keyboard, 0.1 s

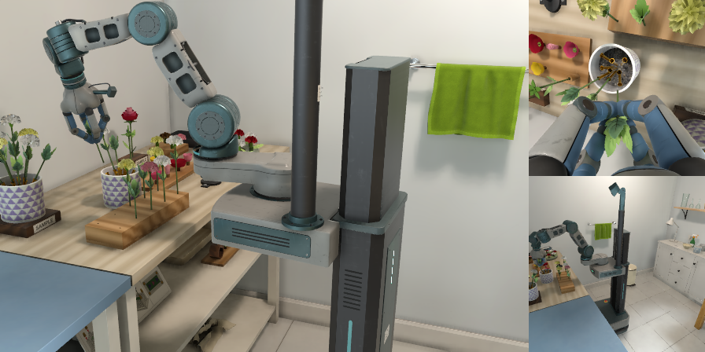R -465 374 1493, 14 94 30, -82 28 -50, 0, tips 0 -7 157, 9 0 157, 0 10 158, -8 0 157. Base. Camera 1385, 0 31 95, 100 -1 0

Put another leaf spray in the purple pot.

> f6
